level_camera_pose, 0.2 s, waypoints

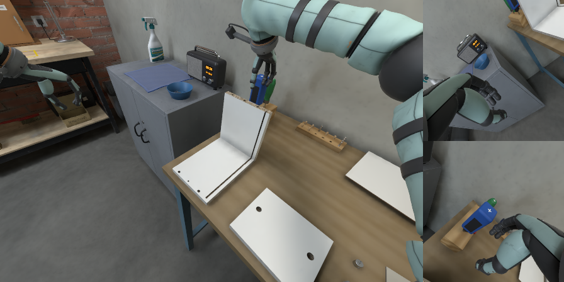R 159 211 500, -7 100 -6, 78 9 62, 51, tips 12 9 104, 20 71 105, 5 75 105. L -385 254 409, 0 100 0, -58 0 -82, 18, tips 13 -24 105, 20 -55 105, 6 -55 105. Base. Head -14 32. Camera 441, 3 68 73, 100 -5 0
R540553375493600494578509562051t500500500i500500500m500500500 L404563352500600500442500418018t500500500i500500500m500500500 B500500500 E500500

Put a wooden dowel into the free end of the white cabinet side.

R554557377495600495583507556029t500514500i500489500m500488500 Lt500500499i500501500
